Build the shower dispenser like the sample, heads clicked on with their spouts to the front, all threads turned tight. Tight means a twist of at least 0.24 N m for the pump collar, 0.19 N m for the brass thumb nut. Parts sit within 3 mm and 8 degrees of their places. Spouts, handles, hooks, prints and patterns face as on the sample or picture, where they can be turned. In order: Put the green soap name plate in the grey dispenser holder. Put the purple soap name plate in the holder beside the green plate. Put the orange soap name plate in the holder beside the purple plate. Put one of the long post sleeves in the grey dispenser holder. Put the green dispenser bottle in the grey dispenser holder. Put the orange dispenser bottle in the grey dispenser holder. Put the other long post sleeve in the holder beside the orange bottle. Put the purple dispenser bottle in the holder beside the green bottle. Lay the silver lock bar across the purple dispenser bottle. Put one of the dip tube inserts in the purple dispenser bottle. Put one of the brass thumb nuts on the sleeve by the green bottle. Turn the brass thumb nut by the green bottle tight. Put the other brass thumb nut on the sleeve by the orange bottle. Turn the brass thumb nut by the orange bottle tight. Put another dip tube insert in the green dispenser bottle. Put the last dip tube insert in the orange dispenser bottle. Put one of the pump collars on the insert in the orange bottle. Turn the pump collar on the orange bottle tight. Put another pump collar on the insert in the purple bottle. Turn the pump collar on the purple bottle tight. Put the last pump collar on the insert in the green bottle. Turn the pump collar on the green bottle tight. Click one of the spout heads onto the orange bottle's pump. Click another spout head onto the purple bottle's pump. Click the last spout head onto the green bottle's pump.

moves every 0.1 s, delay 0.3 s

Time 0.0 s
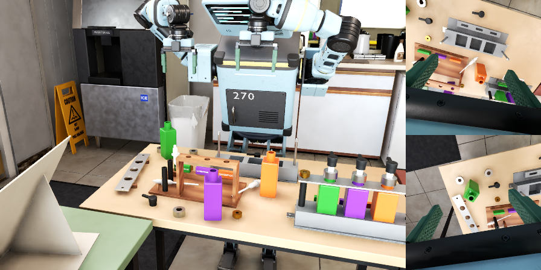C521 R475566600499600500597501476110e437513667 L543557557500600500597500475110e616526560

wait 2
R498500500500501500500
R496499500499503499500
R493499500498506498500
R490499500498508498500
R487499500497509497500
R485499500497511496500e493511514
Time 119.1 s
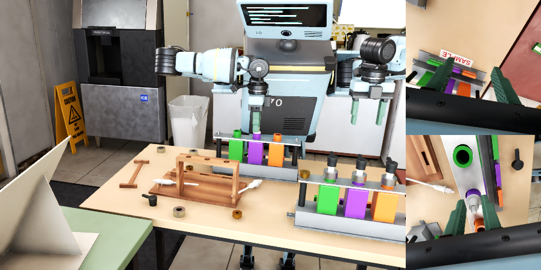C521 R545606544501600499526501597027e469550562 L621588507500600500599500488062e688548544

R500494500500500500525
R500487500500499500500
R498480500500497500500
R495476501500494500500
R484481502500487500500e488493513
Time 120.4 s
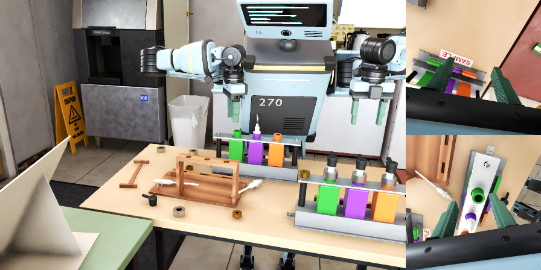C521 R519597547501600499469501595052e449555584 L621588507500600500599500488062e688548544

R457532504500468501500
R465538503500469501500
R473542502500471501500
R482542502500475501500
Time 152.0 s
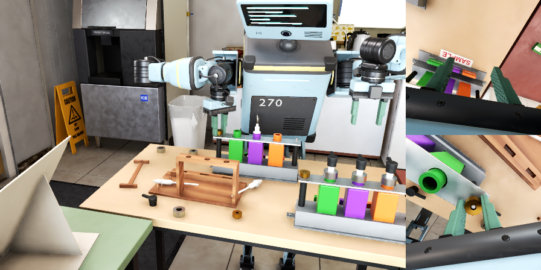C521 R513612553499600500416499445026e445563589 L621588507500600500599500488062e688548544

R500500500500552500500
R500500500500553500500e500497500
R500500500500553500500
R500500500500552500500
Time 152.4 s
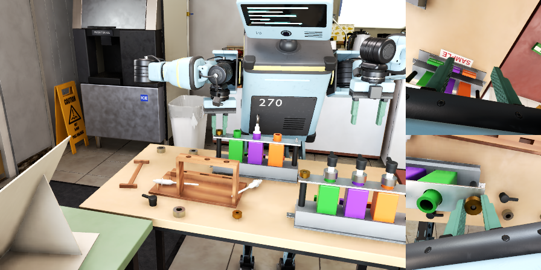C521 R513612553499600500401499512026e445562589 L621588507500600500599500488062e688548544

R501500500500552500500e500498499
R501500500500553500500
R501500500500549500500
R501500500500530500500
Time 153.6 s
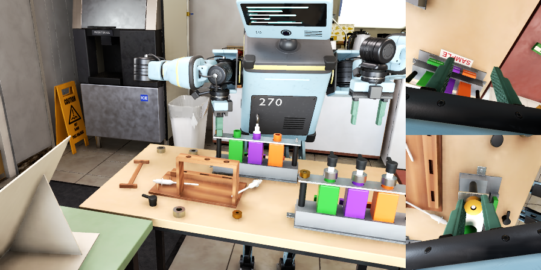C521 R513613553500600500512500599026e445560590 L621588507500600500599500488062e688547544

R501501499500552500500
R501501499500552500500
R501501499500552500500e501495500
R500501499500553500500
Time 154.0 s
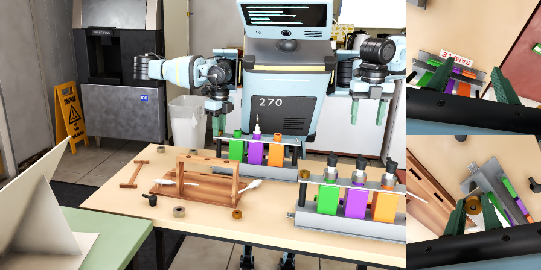C521 R513613553500600500578501562026e445560590 L621588507500600500599500488062e688547544

R500501499500550500500
R500501499500532500500
R500501500500513500500
R500501501500504500505
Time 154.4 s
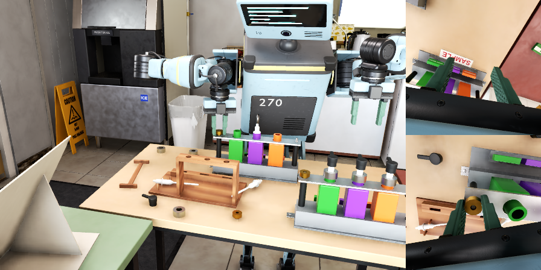C521 R513613553499600499600500493027e445559590 L621588507500600500599500488062e688547544

hold
hold
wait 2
R500501501500502500513
hold
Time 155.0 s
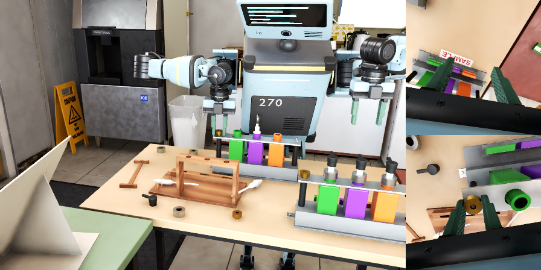C521 R513613553499600499598500483027e445559590 L621588507500600500599500488062e688547544

hold
R501500500
hold
hold
hold
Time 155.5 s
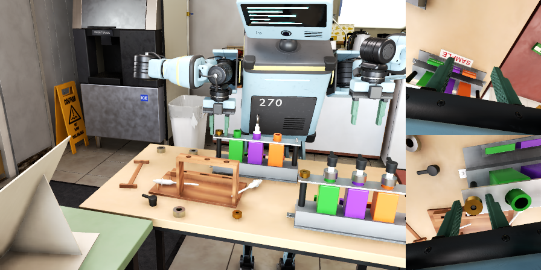C521 R513613553499600499598500481040e445559590 L621588507500600500599500488062e688547544

R499494500 L503500495
R500488500500499500500 L507500489
R501482497500495500500 L514501480
R501478493500489500500 L519501473
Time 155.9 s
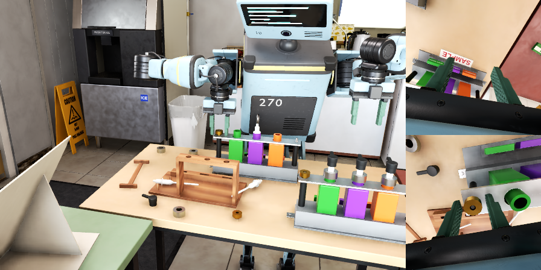C521 R513612553499600499598500481040e445559590 L622588506500600500599500488062e688548544

R502479483501481500500 L519500472
R503482472500474500500e511489484 L516500475
R505485463500468500500 L511500482
R506486456500464500500 L507500489
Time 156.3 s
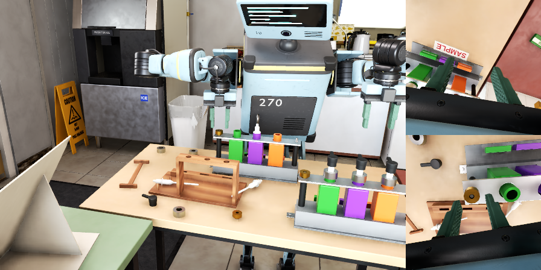C521 R513603550500600500600500497040e447556588 L629588496500600500599500488062e688549544

R506488452500462500500 L504500495500500500500
R506490451500461500500
R507491450499461500500e525495472
R507492450499462500500
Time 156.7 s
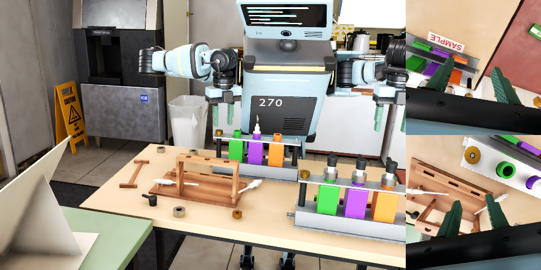C521 R515597532500600500588500547040e454553577 L632588491500600500599500488062e687550543

R506493451499462500500
R506496452499461500500
R505500454499461501500
R505505456499462501500e531501478
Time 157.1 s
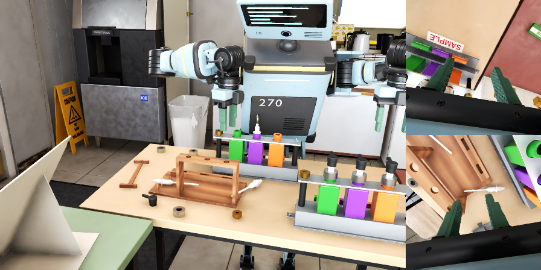C521 R518593510500600500549500587040e466552564 L632588491500600500599500488062e687550543

R505511460499462500500
R505515463499461500500
R504522467499461500500
R503527470499461500500
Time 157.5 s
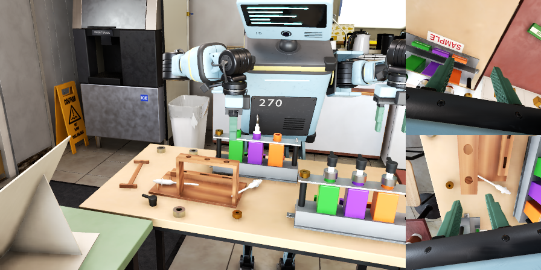C521 R521594491500600500494500600040e479553554 L632588491500600500599500488062e687550543

R502534474499462500500
R503539478499463500500e521517490
R502543483499465501500
R501543488499468501500
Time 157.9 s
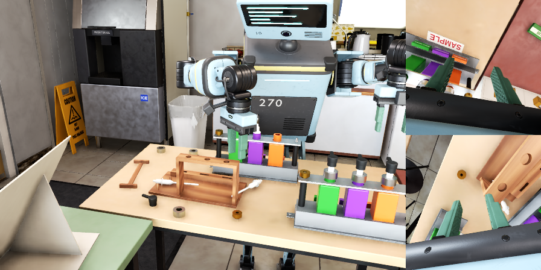C521 R522605478500600500440500580040e491560548 L632588491500600500599500488062e687550543

R500540492499473500500
R500534495499478500500
R500527498500483500500
R500522499500488500500
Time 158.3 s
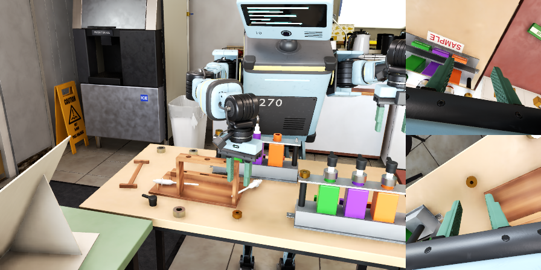C521 R523623473500600500410500544040e497569545 L632588491500600500599500488062e687550543

R500516499500492500500
R500511500
R500506500500498500500
hold
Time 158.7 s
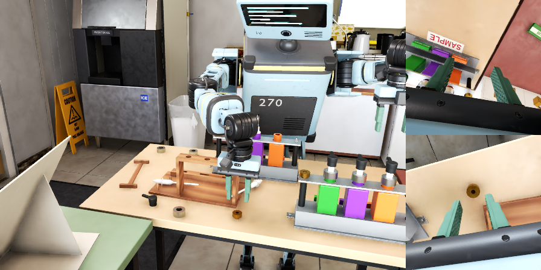C521 R523633472500600500403500525040e499574545 L632588491500600500599500488062e687550543

hold
hold
R500503500499501500512
R500508500
R500515500500500500500
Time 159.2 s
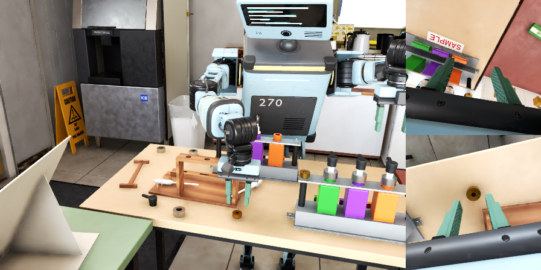C521 R523635472500600500403500524040e499575545 L632588491500600500599500488062e687550543

R500519500
R500519500
R500516500e503505500
R500511500
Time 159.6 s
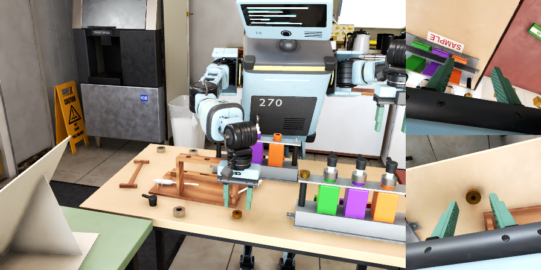C521 R523640472500600499403500524052e499578545 L632588491500600500599500488062e687550543

R500507500
R500504500
hold
hold
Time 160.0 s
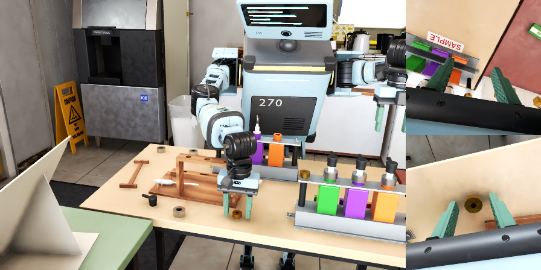C521 R523646472500600499403500524052e500580545 L632588491500600500599500488062e687550543

R500500500500500500471
hold
hold
hold
hold
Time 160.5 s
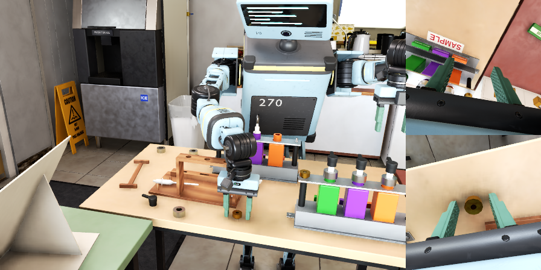C521 R523646472500600499403500524037e500580545 L632588491500600500599500488062e687550543

hold
R500495500
R500488500500499500500
R500477500500496500500
R500468501500493500500
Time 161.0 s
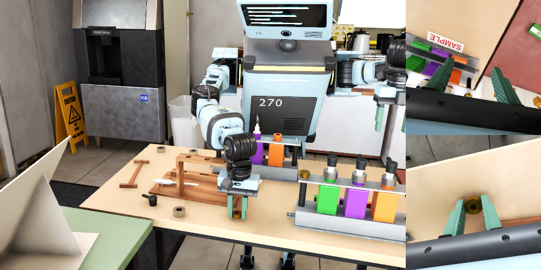C521 R523645472500600499403500524027e500580545 L632588491500600500599500488062e687550543

R501458501500491500500
R502452503500489500500
R504449504500488500500e495472501
R505449506501487500500e498470502
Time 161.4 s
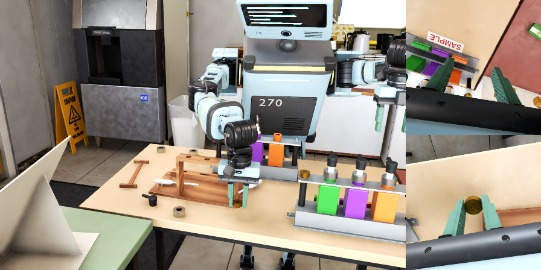C521 R523632472500600499401500515027e498574545 L632588491500600500599500488062e687550543

R507450508501485500500
R509451511500484500500
R513453515500483500500
R516455518500482500500
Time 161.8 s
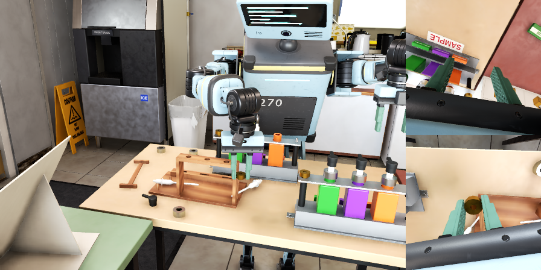C521 R525610475500600499400500495027e496562546 L632588491500600500599500488062e687549543

R520460523501480500500
R525467528501479500500e496480506
R529477533500479500500
R532486537500479500500
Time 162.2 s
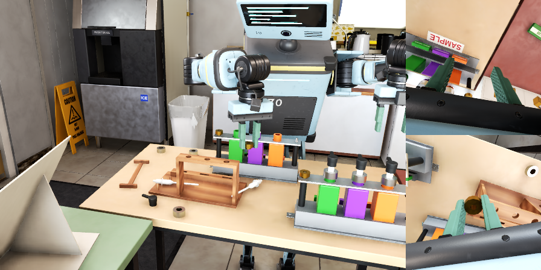C521 R532591483500600499405499468027e494553548 L632588491500600500599500488062e687550543

R533497538501481500500
R534505538501482499500
R534512538501483499500
R534514538501484500500e504503498
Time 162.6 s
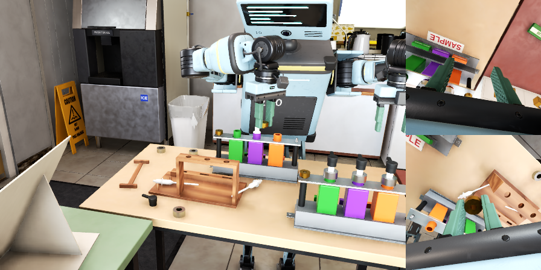C521 R545584498499600499420498441027e492549550 L632588491500600500599500488062e687549543

R534516538501484500500
R533516537500484500500
R532517536500484499500
R531518535500484499500
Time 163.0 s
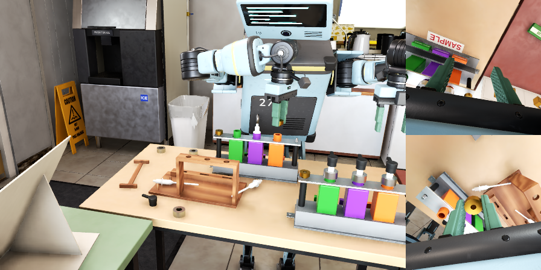C521 R560590514499600499437499422027e493551549 L632588491500600500599500488062e687550543

R527519530501485500500e515506494
R523519526501487500500
R517518519500490500500
R511517512500492500500
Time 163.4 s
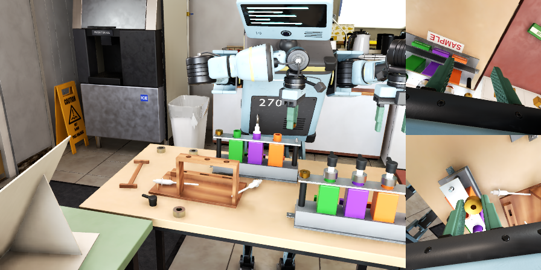C521 R573598529499600499457499410027e499555546 L632588491500600500599500488062e687550543

R505514506
R501510502
R500505500
hold
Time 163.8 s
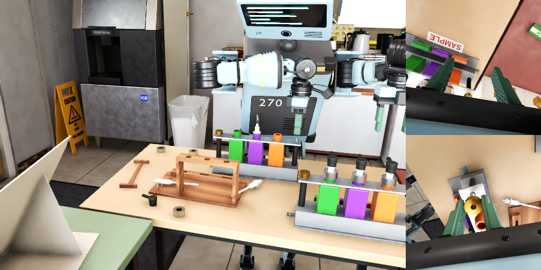C521 R578606535499600499468499405027e503558544 L632588491500600500599500488062e687550543

hold
hold
R500501500500496500500
R500503499500493500500
R500504499500494500500
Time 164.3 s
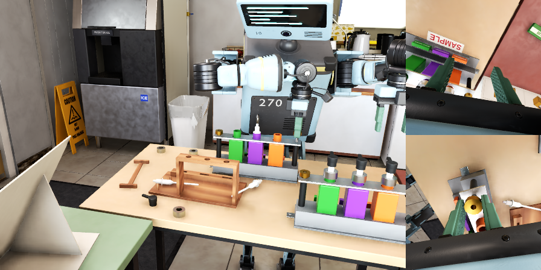C521 R578607535499600499468499405027e503559544 L632588491500600500599500488062e687550543

R500505499500495500500
R500506500
R500507500
R500510500
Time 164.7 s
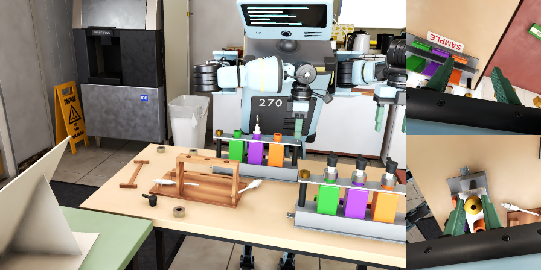C521 R578609534499600499476499403027e503560544 L632588491500600500599500488062e687550543

R500512500500500500500
hold
hold
R500505501
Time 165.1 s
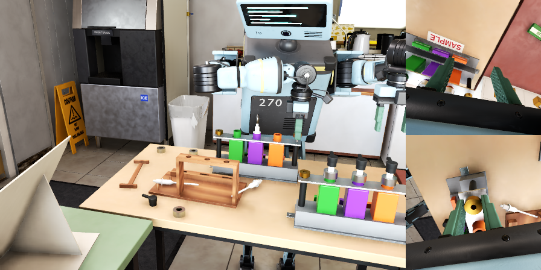C521 R578609534500600499477498403027e502561544 L632588491500600500599500488062e687550543

R500498501
R500497501
hold
R500500501
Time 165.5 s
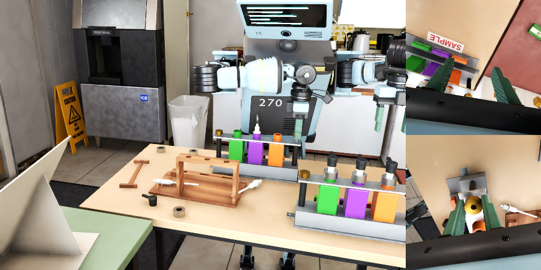C521 R578609534499600499477499403027e503561544 L632589491500600500599500488062e687550543

R500501500
R500504500e500500500
R500506500e500501500
R500504500e500501500
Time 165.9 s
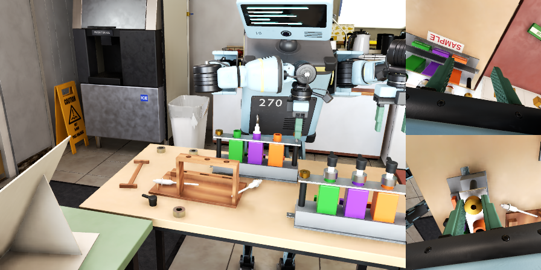C521 R578608535499600499477499403027e503560544 L632588491500600500599500488062e687550543

Re500500500
R500501500
hold
hold
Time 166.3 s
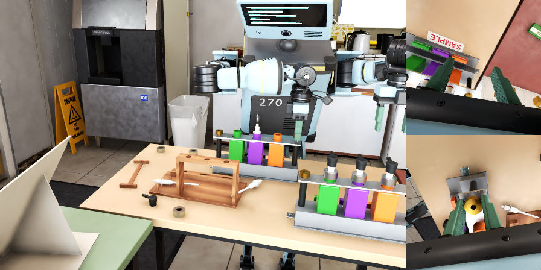C521 R578610535499600499477499403027e502561544 L632588491500600500599500488062e687550543

R500502500
R500504500
R500504500
R500503500
R500502500
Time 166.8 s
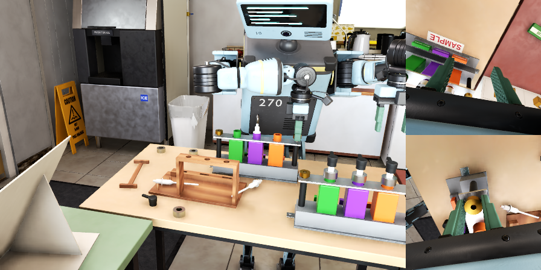C521 R578611535499600499477499403027e502561544 L632588491500600500599500488062e687550543

hold
hold
R500502500500523500500
R500502500500547500500e498495501
R500502500500556499500
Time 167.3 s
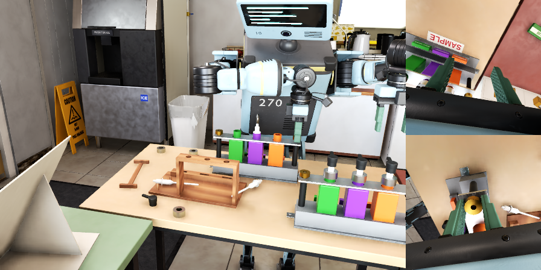C521 R578611535499600499477499403027e502562544 L632588491500600500599500488062e687550543

R500502500500557499500
R500502500500556500500e501497500
R501502500501556500500
R501502500501557499500e499494501
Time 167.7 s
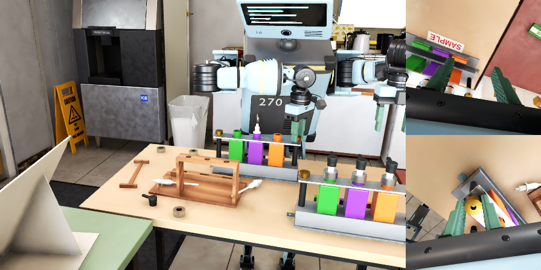C521 R578611535499600499417499445027e502560544 L632588491500600500599500488062e687549543

R501502501500557499500
R501502501500557499500
R501502500500556499500e500493501
R501502500500556499500 L500500500
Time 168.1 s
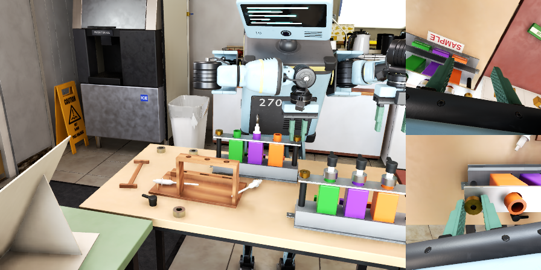C521 R578611535499600499403499525027e502557545 L632588491500600500599500488062e687549543

R501502500500557499500
R501502500500557499500e501493502
R502502500500557500500
R502502500500557500500
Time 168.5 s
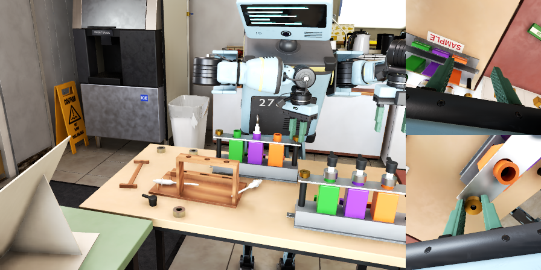C521 R578611535499600499454500589027e502555545 L632588491500600500599500488062e687550543

R502502500500556499500e502494501
R502502500500556499500
R501502500500557499500e501491502
R501502499500557500500
